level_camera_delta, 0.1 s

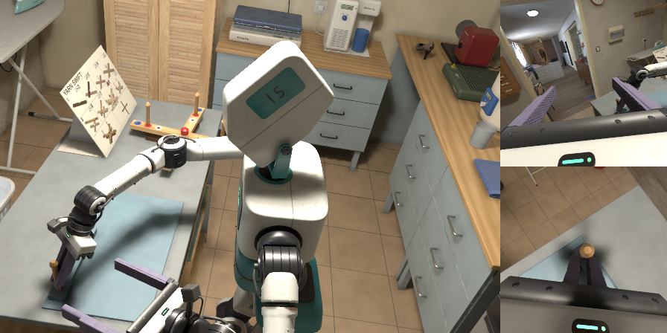R -384 1083 816, -32 90 -30, -68 0 74, 13. L -191 745 550, -90 7 44, 45 10 89, 128. Base. Camera 1151, 8 61 79, 99 -13 0

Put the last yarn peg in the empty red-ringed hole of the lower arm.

R502476506500500500487 L500500500 B500500500
